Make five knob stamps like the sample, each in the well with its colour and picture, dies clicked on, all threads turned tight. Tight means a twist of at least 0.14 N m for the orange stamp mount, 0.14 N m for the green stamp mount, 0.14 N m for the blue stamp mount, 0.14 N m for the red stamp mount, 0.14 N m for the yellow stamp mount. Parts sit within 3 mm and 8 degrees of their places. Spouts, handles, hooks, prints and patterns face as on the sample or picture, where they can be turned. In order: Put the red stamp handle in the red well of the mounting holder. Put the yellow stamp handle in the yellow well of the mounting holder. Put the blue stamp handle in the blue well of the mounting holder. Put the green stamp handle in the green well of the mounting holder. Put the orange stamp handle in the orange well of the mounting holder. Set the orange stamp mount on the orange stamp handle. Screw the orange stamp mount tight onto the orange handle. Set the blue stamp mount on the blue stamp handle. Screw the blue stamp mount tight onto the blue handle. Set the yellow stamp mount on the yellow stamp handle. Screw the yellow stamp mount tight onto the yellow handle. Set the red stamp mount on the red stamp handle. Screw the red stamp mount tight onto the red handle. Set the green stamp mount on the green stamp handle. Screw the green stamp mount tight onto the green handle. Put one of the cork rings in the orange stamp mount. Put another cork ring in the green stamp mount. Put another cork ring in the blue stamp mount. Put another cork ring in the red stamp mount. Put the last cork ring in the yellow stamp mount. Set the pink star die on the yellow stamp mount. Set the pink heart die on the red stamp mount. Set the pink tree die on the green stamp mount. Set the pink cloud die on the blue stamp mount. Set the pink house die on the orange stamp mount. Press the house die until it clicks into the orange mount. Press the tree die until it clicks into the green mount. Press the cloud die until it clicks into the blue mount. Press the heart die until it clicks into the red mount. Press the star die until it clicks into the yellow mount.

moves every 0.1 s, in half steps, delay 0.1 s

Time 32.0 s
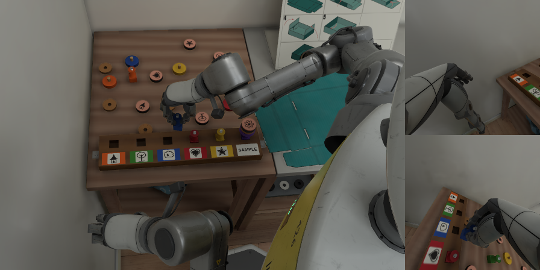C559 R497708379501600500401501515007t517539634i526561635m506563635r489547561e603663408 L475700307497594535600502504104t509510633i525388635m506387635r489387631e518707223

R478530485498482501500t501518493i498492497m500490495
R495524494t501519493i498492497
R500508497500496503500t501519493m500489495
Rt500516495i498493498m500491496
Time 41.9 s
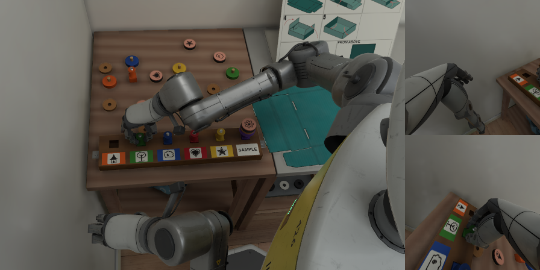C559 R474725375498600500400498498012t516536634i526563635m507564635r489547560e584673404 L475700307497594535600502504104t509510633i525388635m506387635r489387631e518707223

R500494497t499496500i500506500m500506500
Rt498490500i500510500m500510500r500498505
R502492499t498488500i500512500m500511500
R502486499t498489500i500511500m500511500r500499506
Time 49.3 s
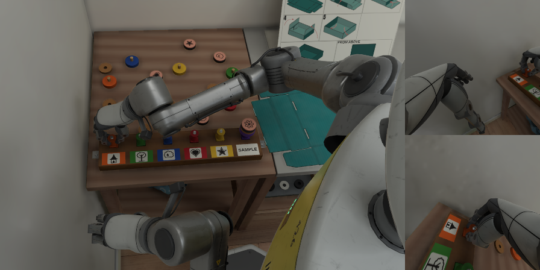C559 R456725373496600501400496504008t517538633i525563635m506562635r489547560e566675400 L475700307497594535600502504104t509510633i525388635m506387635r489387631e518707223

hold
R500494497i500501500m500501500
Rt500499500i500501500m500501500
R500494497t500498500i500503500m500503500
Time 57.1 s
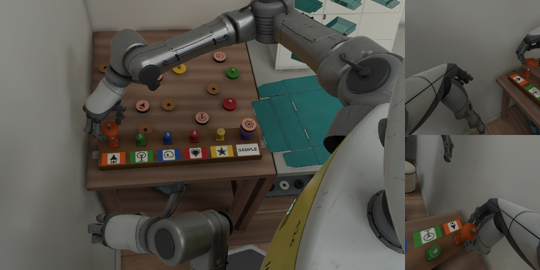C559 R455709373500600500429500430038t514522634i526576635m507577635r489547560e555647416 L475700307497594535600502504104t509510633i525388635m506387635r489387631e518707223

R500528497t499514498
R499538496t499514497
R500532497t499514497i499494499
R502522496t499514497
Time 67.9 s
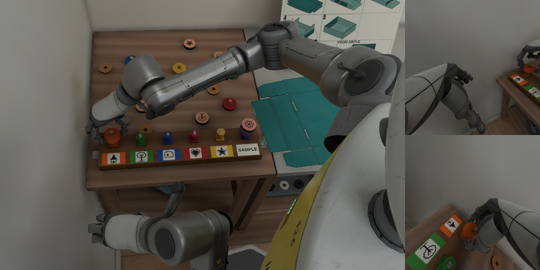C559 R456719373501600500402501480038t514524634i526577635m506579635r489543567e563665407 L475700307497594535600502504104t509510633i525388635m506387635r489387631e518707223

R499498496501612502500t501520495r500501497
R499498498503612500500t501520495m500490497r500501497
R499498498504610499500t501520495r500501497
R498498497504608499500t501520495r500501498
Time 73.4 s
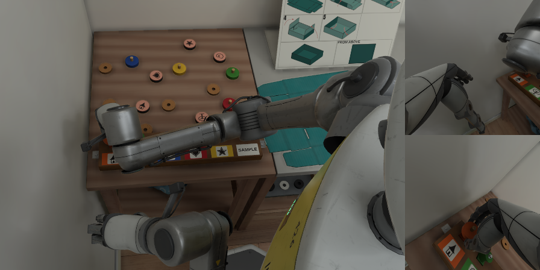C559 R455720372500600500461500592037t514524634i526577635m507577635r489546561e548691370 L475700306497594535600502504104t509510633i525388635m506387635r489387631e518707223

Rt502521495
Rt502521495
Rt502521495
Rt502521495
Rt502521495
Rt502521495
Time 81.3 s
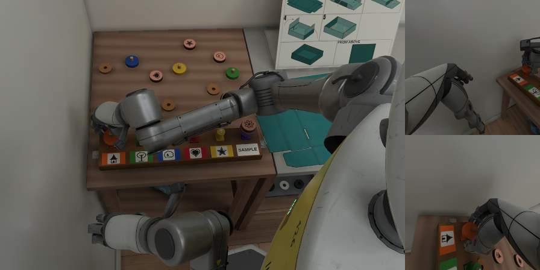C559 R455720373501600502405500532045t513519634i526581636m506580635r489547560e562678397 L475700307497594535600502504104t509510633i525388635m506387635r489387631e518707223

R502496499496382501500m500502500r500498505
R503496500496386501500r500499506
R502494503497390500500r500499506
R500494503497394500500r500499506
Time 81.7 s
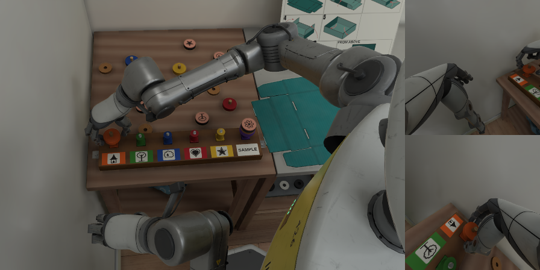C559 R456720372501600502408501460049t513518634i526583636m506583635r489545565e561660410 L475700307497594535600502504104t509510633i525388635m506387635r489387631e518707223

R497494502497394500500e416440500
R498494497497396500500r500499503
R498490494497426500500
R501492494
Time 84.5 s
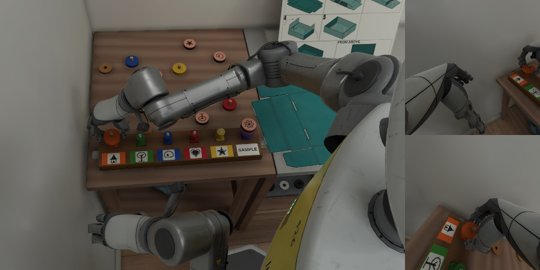C559 R455720373500600499402500521038t514524634i526577636m507577635r489543565e563677397 L475700307497594535600502504104t509510633i525388635m506387635r489387631e518707223

R499500496503612500500t501520495r500501497
R498500497504612499500t501520495e431556394
R499498496504606499500t501521495r500501498
R499498496503580500500t501521495
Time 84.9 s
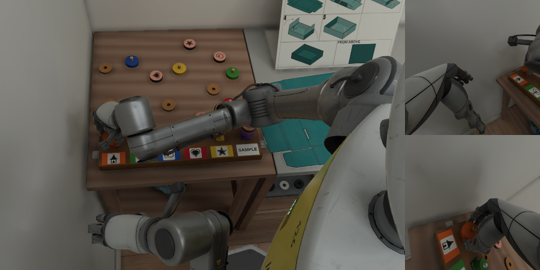C559 R455720373500600499438501578038t514523634i526577635m507577635r489544562e556688381 L475700307497594535600502504104t509510633i525388635m506387635r489387631e518707223

R500498497502548499500t502521495r500501499
R502498499503522498500t502521495r499502499
Rt502521495
Rt501518496i498491498m500492498
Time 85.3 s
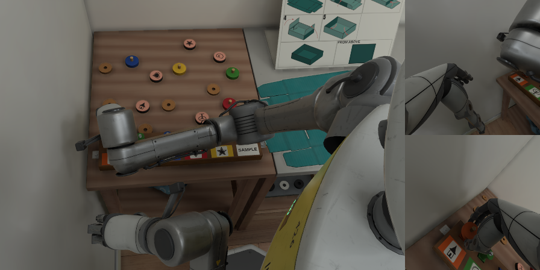C559 R455720372500600500465500593038t514523634i526577636m507577635r489546560e547691369 L475700307497594535600502504104t509510633i525388635m506387635r489387631e518707223

R502498499500500500500t501514497i498492498m500494498
Rt501511498i499494499m500495499
R502498499500498500500t500504500i500498500m500498500
R502498499500488500500t500501500i501500500m500500499
R502498499500450500500t500499500i500501500m500501500e535486554
R502498499500410500500
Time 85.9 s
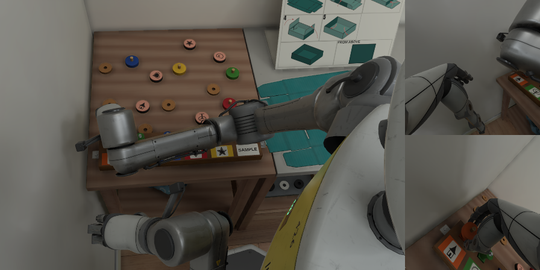C559 R455720372500600500458500591040t514522634i527578636m507578635r488547560e550690373 L475700306497594535600502504104t509510633i525388635m506387635r489387631e518707223

R506498501500388500500i500501500m500501500
R506498501498384501500t500498500i500503500m500503500e566438613
R503498500498382501500t499496500m500504500
R502496499497382500500t500497500i500503500m500503500r500500501
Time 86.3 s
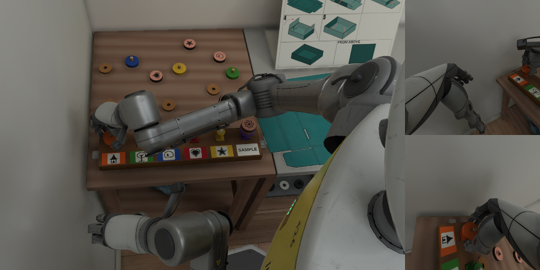C559 R455720372501600502411500545043t514521634i526580636m507580635r488547560e560683390 L475700307497594535600502504104t509510633i525388635m506387635r489387631e518707223

R502496499496384501500t500499500i500502500r500498505
R503496500496384501500r500499505
R502496503496388501500i499501500r500499506
R501494504497394500500m500501500r501499505
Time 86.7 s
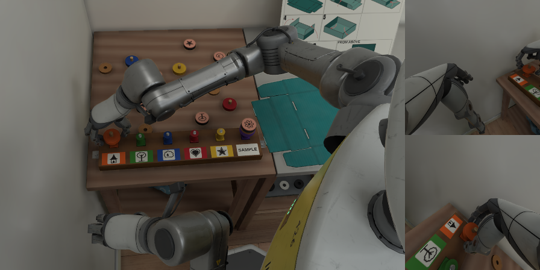C559 R455721372501600502407501464048t513518634i526583636m507583635r489546564e561662409 L475700307497594535600502504104t509510633i525388635m506387635r489387631e518707223

R498492501497394500500r501499505
R499492498497392500500r500498504
R498492494497420500500
R498492494497462500500r500499501
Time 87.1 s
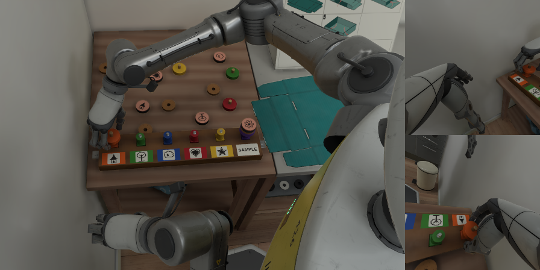C559 R456720373499600502457501410049t513518634i525583636m507583635r489544570e546646413 L475700307497594535600502504104t509510633i525388635m506387635r489387631e518707223

R502496496499490498500
hold
Rt500501500i500498499
R500498497500502500500t501504500i500495499m500496500
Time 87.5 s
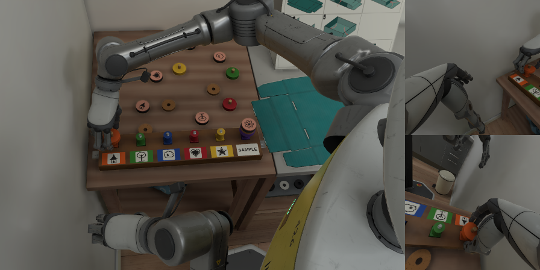C559 R455720373499600500473500404049t513518634i525583636m507583635r489543571e542645411 L475700307497594535600502504104t509510633i525388635m506387635r489387631e519707223

R500498497500504500500t501505500i500495500
R502498499500506500500m500496500
R502498499500510500500t501504500i500496500m500496500
R502498499502536499500t500499500i500501500m500495500
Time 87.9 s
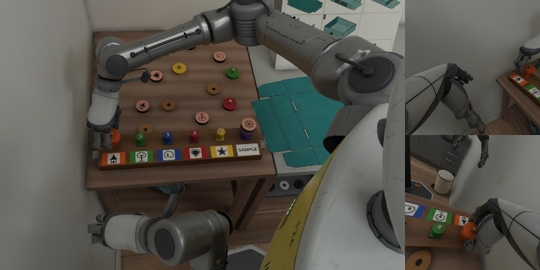C559 R455720373499600500471500404042t514522634i526579636m507580635r489543571e542645412 L475700307497594535600502504104t509510633i525388635m506387635r489387631e518707223

R502500499502572499500t500507499i500496499m500497499
R503500498500596500500t501519496i499491498m500493498r500500497e579542509
R503498495500604503500t503529492i498485497m499490496e583578488
R502496493500606503500t502527492m499489496r500500497
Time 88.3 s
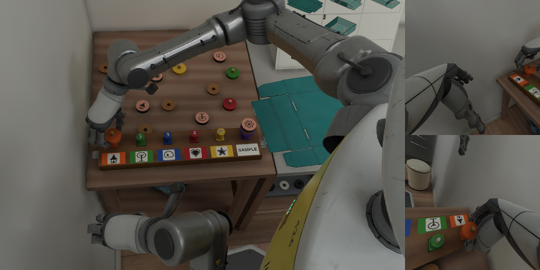C559 R455720373501600500427501432038t514524634i526578635m507577635r489543570e556653413 L475700307497594535600502504104t509510633i525388635m506387635r489387631e518707223

R499496493501608504500t502527492i498483496m499487496r500500497
R498498494502610503500t502526492r500500497
R499498496502612503500t502526492r500500497
R499498496501612502500t502527492m500488496r500501497
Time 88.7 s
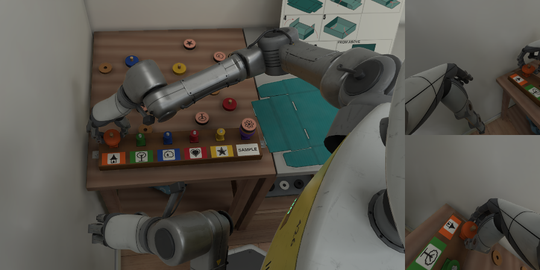C559 R455720373501600500400501492036t514525634i526578635m506577635r489543566e563669405 L475700307497594535600502504104t509510633i525388635m506387635r489387631e518707223

R499498496501612502500t502527492r500501497
R498498497503612500500t502527492r500501497
R498498497504612499500t502527492
R498498497504594499500t502527492r500501498
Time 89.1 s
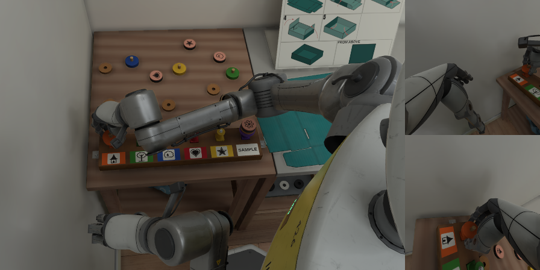C559 R455720373500600499424501565036t514525634i526578635m506576635r489544562e558687384 L475700307497594535600502504104t509510633i525388635m506387635r489387631e518707223

R499498496504564499500t502527492
R500498497503534500500t502527492r500502499e469502471
Rt502527492
R502498499502504499500t501527492
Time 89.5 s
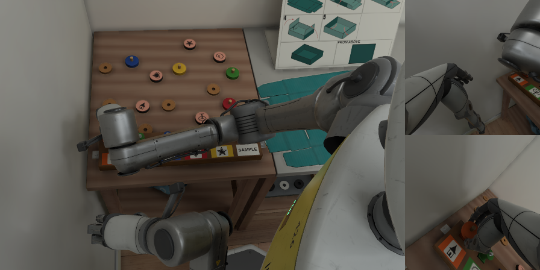C559 R455720372500600500464500593036t514525634i526578635m506576635r489546560e547691370 L475700306497594535600502504104t509510633i525388635m506387635r489387631e518707223

Rt501524494i498485497m500490497
Rt500519495i498488497m500493498
R500498500500498500500t500510498i499494499m500496499
R500498500500496500500t500501500i501500500m500499500
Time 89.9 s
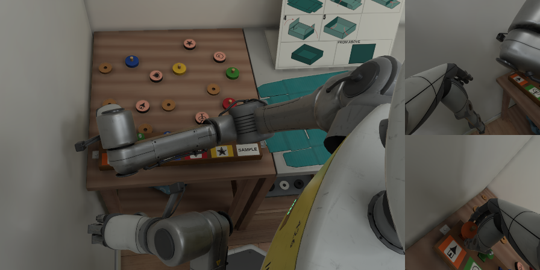C559 R455720372500600500465500594037t514524634i526578636m507577635r489547560e547691370 L475700306497594535600502504104t509510633i525388635m506387635r489387631e518707223

R502498499501470502500t500500499i500501500m500501500
R502498499501428502500t500501500i500501500
R503498500500396500500t500501500i500501500m500501500e568464602
R506498501499386498500t500499500i500501500m500501500
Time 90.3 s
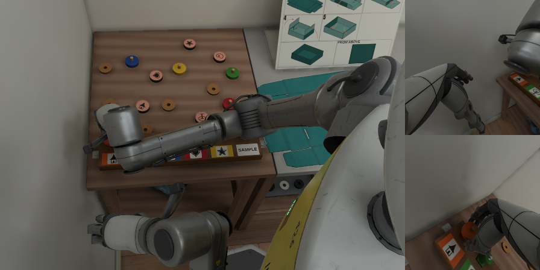C559 R455720372500600501436499577041t514522634i526580636m507578635r489547560e555688381 L475700306497594535600502504104t509510633i525388635m506387635r489387631e518707223

R504498499497384500500t499496500i500505500m500505500
R502496499498382501500t499496500i500504500m500505500r500498505e538410610
R503496500497382502500i500502500r500497507
R503496500496384501500t500499500m500501500r500497507
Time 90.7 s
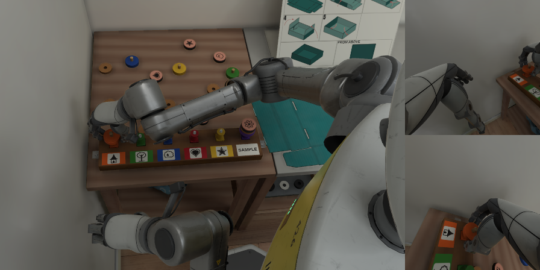C559 R455720372501600502401501515048t513519634i526583636m506583635r489546561e563676398 L475700307497594535600502504104t509510633i525388635m506387635r489387631e518707223

R503496500497386500500r500499506
R500494503497392500500e437386550
R500492503496410501500r500500503
R499490498496448501500
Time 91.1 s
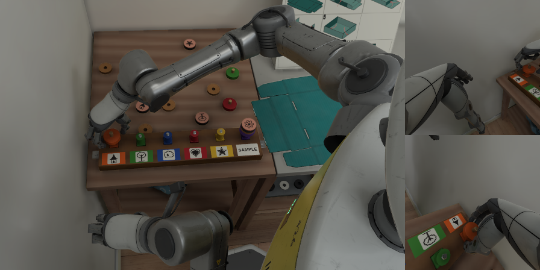C559 R456721373500600502421502439049t513518634i526583636m506584635r489543570e556653413 L475700307497594535600502504104t509510633i525388635m506387635r489387631e518707223

hold
hold
hold
R500498497500502500500t500503500i500496500m500497500
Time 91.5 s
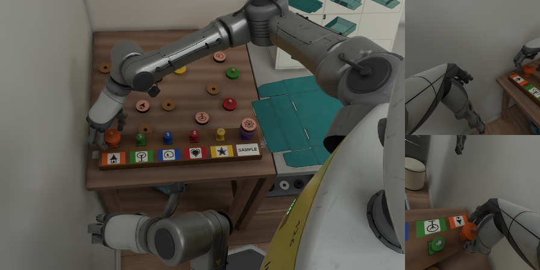C559 R455720373499600500436500423049t513518634i526583636m506584635r489543571e552648414 L475700307497594535600502504104t509510633i525388635m506387635r489387631e518707223

R500498497500506500500t501505500i500494500m500495500
R500498497500508500500i500494500
R502500499500514500500t501504500i500495500m500495500
R503500498502544499500t500501500i500498500m501500500
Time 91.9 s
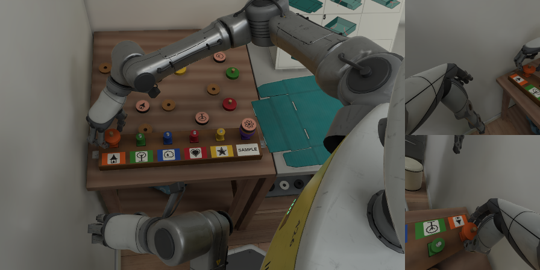C559 R455720373499600500433500426041t514521634i526578636m506579635r489543571e553648414 L475700307497594535600502504104t509510633i525388635m506387635r489387631e518707223

R502500496502580499500t501511498i499494498m500496498r500500498
R501498494501600502500t502521495i498489497m500491497r500500497e556596461
R501498494500608503500t502528492i498486496m499487496r500500497
R500498497501610502500t502527493i498486497r500500497
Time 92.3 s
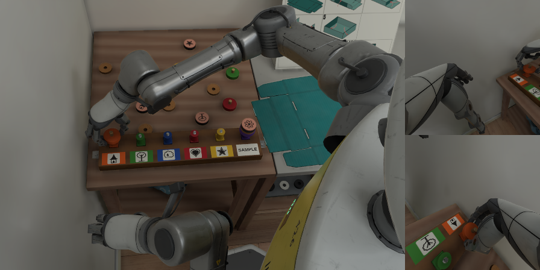C559 R455720373501600500404501472038t514524634i526577635m507578635r489543569e562664408 L475700307497594535600502504104t509510633i525388635m506387635r489387631e519707223

R499498496501610502500t502527492i498484496m500487496r500500497
R499498496504610502500t502527492r500500497
R499498498504610502500t502527492r500500497
R499498498503610500500t502527492r500501497e437560397
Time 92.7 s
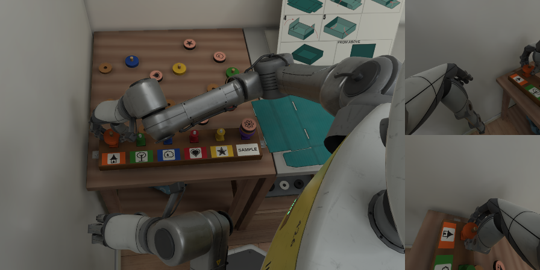C559 R455720372500600499412500548037t514524634i526576635m507578635r489543565e559684388 L475700307497594535600502504104t509510633i525388635m506387635r489387631e518707223

R500498497502606499500t502527492r500501497
R499498496503580498500t502527492
R500498497504550499500t502527492r500501498
R502498499504524499500t502527492
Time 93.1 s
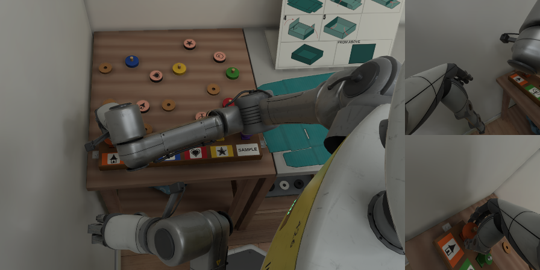C559 R455720372500600499458501591037t514524634i527576635m507578635r489544562e548690373 L475700306497594535600502504104t509510633i525388635m506387635r489387631e518707223

Rt502525494i498486497m500488497r500501499
Rt501519496i498489498m500491498r500502499
R502498499500500500500t501519496
Rt501516497i498491498m500493498
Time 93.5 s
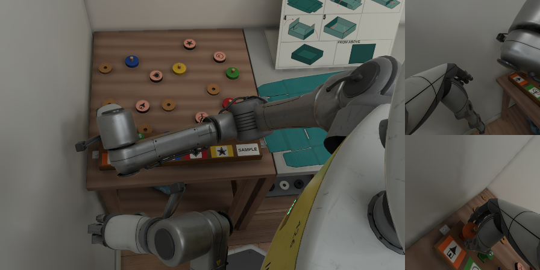C559 R455720372500600501464500593037t514523634i527576636m507578635r489546560e547690371 L475700307497594535600502504104t509510633i525388635m506387635r489387631e518707223

R500498497500498500500t500506499i499497499m500497499r500499500
R500498497500490500500t500501500i501500500m500501500r500499501
R502498499500454500500t500500499i500501500e531486549
R503498500500414500500i500501500m500501500
